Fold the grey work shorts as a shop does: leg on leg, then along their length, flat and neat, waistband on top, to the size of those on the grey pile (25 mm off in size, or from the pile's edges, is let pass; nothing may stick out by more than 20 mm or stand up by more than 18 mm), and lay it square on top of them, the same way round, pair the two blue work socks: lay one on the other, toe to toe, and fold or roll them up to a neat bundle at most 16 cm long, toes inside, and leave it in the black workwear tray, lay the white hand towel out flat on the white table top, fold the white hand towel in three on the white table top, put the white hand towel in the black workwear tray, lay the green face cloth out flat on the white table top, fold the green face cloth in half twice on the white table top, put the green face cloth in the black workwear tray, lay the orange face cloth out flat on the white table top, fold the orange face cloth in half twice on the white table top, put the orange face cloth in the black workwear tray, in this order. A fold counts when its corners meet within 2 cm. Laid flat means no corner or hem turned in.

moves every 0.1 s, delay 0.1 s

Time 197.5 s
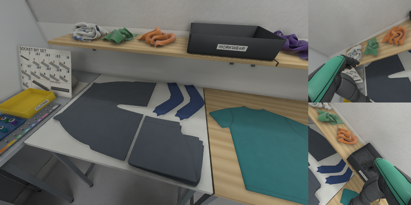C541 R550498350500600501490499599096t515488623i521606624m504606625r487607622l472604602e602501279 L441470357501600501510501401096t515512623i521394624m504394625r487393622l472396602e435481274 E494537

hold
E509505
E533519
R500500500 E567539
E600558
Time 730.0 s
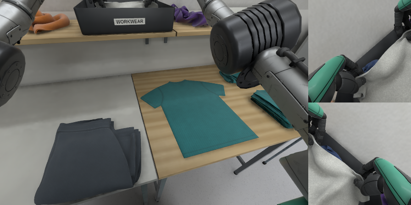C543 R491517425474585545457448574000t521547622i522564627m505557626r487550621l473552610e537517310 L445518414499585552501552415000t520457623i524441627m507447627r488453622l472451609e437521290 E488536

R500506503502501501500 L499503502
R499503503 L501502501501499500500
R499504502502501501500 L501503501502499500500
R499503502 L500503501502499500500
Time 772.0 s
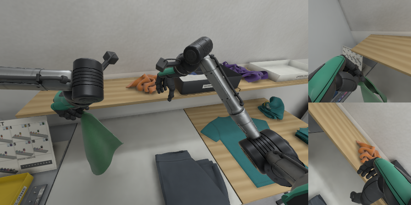C536 R508567362498600504448495585050t515514624i521579625m504579625r487580622l473582609e574577303 L441563333492593537594519472000t513443617i521455622m502444626r488452622l472449609e395510271 E488536

E501500
E516505
E542513
E567520
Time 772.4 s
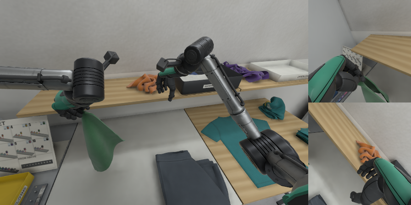C536 R510567362498600504449495586050t515514624i521579626m504579625r487580622l473582609e575577302 L442563334493593537594519471000t513443617i521455622m502444626r488452622l472449609e395509272 E489536

E575523
E560518
hold
hold
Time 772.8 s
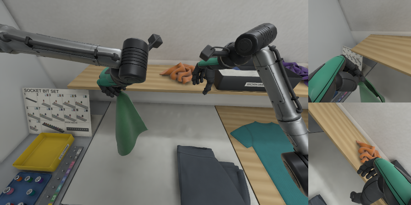C541 R546565354499600505475495597050t515514624i521579626m504579625r487580622l473582609e591575279 L473562346503593538582519446000t513443617i521455622m502444626r488452622l472449609e410508300 E505541

hold
hold
hold
hold
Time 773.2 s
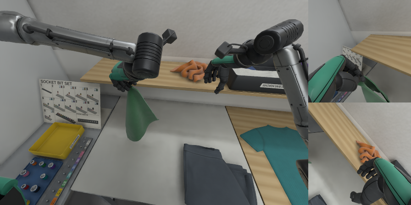C542 R552565351500600505480495598050t515514624i521579626m504579625r487580622l473582609e593575274 L479561347505593537579519442000t513443617i521455622m502444626r488452622l472449609e414508305 E508542

hold
hold
hold
hold
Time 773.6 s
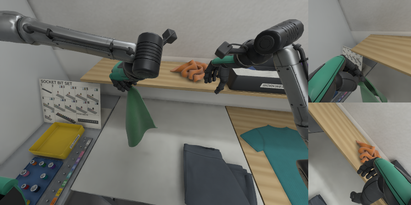C542 R552565351500600505480495598050t515514624i521579625m504579625r487580622l473582609e593575274 L479561347505593537579519442000t513443617i521455622m502444626r488452622l472449609e414508305 E508542

hold
hold
hold
hold
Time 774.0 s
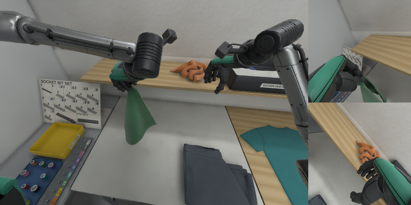C542 R552565351500600505480495598050t515514624i521579625m504579625r487580622l473582609e593575274 L479561347505593537579519442000t513443617i521455622m502444626r488452622l472449609e414508305 E508542

hold
hold
hold
hold
